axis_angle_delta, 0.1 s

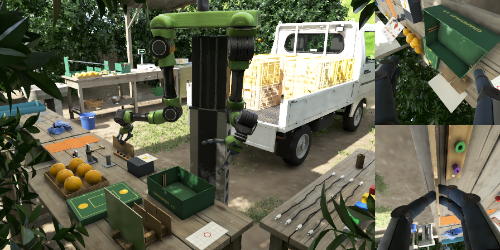R 50 -573 895, -7 -41 -91, 93 -36 9, 0, tips 0 -9 145, 12 6 147, -12 6 146. L 376 187 1053, 20 -80 -57, 31 60 -73, 126, tips 0 75 145, 12 -74 147, -12 -74 147. Base. Camera 1523 578 1590, -87 -39 -30, -41 91 -1

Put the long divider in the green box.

right position: 0.1 0.0 2.5; gripper: 0.0; thumb: 0.0 2.0 -1.1; index: 0.0 -1.6 -0.8; middle: 0.0 -1.5 -0.8
left position: 0.0 0.0 0.0
base: 0.0 0.0 0.0
